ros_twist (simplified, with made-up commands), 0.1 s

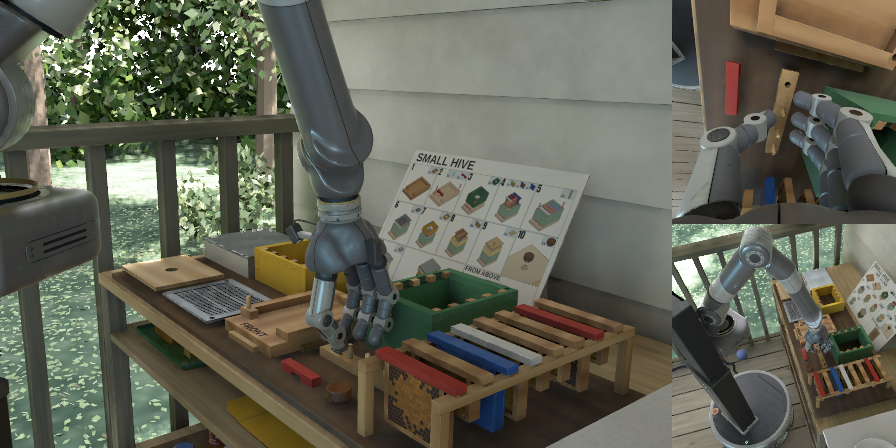R 358 -346 67, 11 -5 -99, 89 -43 12, 19, tips 0 -23 176, 30 20 178, 0 20 178, -30 20 178. Base. Camera -542 -611 445, 93 30 -23, 30 -95 0

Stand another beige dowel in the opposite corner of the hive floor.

twist: {linear: {x: -0.001, y: 0.001, z: -0.040}, angular: {x: 0.00, y: 0.00, z: 0.00}}
gripper: {position: 0.020}
thumb: {thumb_x: 0.000, thumb_y: 0.000, thumb_z: 0.000}
index: {index_x: 0.000, index_y: 0.000, index_z: 0.000}
middle: {middle_x: 0.000, middle_y: 0.000, middle_z: 0.000}
ring: {ring_x: 0.000, ring_y: 0.000, ring_z: 0.000}
cmd_vel: {linear: {x: 0.000, y: 0.000}, angular: {z: 0.00}}
